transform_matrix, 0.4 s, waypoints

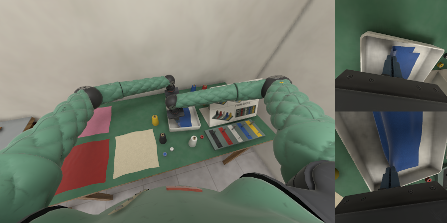R 607 -155 51, -1 -22 -97, -4 -97 22, 2. L 821 -165 50, -1 -22 -98, -4 -98 22, 2. Base. Head -8 50. Camera 143 -14 745, 63 -9 -77, -14 -99 0
right matrix: 0.999 -0.037 -0.008 0.607 -0.037 -0.974 -0.222 -0.155 0.001 0.222 -0.975 0.051; gripper: 0.002
left matrix: 0.999 -0.036 -0.009 0.821 -0.037 -0.975 -0.217 -0.165 -0.001 0.218 -0.976 0.050; gripper: 0.002
base: 0.000 0.000 0.000
head: -0.141 0.872

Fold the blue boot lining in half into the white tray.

right matrix: 0.999 -0.038 -0.007 0.608 -0.038 -0.968 -0.248 -0.140 0.003 0.248 -0.969 0.031; gripper: 0.004
left matrix: 0.999 -0.038 -0.007 0.823 -0.038 -0.968 -0.249 -0.150 0.003 0.249 -0.969 0.030; gripper: 0.004
